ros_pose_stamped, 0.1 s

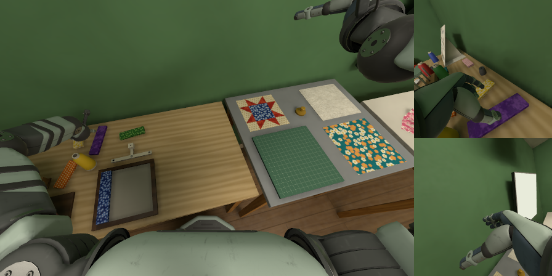R 509 -215 627, 83 45 -31, 54 -79 28, 81, tips 13 -10 103, 18 89 104, 3 90 105, -11 90 102. L 558 589 105, 54 4 -84, 6 -100 0, 40, tips 13 -4 104, 13 -75 106, 6 -36 62, -9 -34 55. Base. Head 0 58. Camera 123 1 749, 53 0 -85, 0 -100 0
right_pose: {position: {x: 0.5092, y: -0.2151, z: 0.6270}, orientation: {x: -0.746, y: -0.315, z: -0.584, w: 0.057}}
right_gripper: {position: 0.0806}
right_thumb: {thumb_x: 0.0125, thumb_y: -0.0103, thumb_z: 0.1033}
right_index: {index_x: 0.0178, index_y: 0.0890, index_z: 0.1043}
right_middle: {middle_x: 0.0033, middle_y: 0.0896, middle_z: 0.1053}
right_ring: {ring_x: -0.0106, ring_y: 0.0899, ring_z: 0.1022}
left_pose: {position: {x: 0.5582, y: 0.5893, z: 0.1046}, orientation: {x: -0.960, y: -0.031, z: -0.279, w: 0.010}}
left_gripper: {position: 0.0396}
left_thumb: {thumb_x: 0.0126, thumb_y: -0.0036, thumb_z: 0.1045}
left_index: {index_x: 0.0128, index_y: -0.0752, index_z: 0.1057}
left_middle: {middle_x: 0.0055, middle_y: -0.0363, middle_z: 0.0619}
left_ring: {ring_x: -0.0087, ring_y: -0.0341, ring_z: 0.0553}
base: {forward: 0.0000, left: 0.0000, turn_left: 0.000}
head: {pan: 0.001, tilt: 1.014}

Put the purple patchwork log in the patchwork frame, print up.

right_pose: {position: {x: 0.5088, y: -0.2150, z: 0.6272}, orientation: {x: -0.746, y: -0.315, z: -0.584, w: 0.058}}
left_pose: {position: {x: 0.5574, y: 0.5894, z: 0.0716}, orientation: {x: -0.959, y: -0.031, z: -0.281, w: 0.011}}
left_gripper: {position: 0.0397}
left_thumb: {thumb_x: 0.0127, thumb_y: -0.0033, thumb_z: 0.1045}
left_index: {index_x: 0.0129, index_y: -0.0754, index_z: 0.1056}
left_middle: {middle_x: 0.0055, middle_y: -0.0369, middle_z: 0.0614}
left_ring: {ring_x: -0.0086, ring_y: -0.0340, ring_z: 0.0548}
base: {forward: -0.0001, left: 0.0002, turn_left: 0.000}
head: {pan: 0.000, tilt: 1.012}
